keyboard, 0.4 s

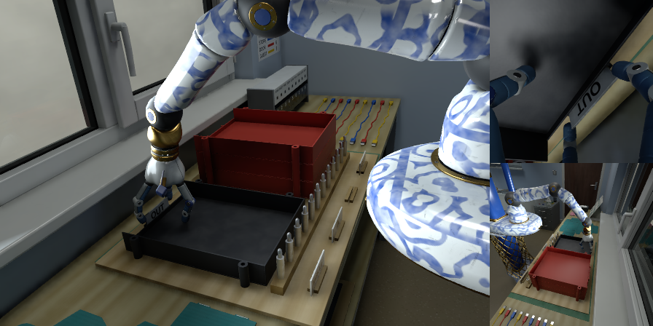R -228 476 787, -17 98 9, -89 -19 41, 96, tips 0 -52 147, 52 27 146, -51 26 146. Base. Camera 519, -4 42 90, 100 8 0

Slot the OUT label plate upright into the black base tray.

> z7 thumb 0 -9 0 index 8 4 0 middle -10 5 0
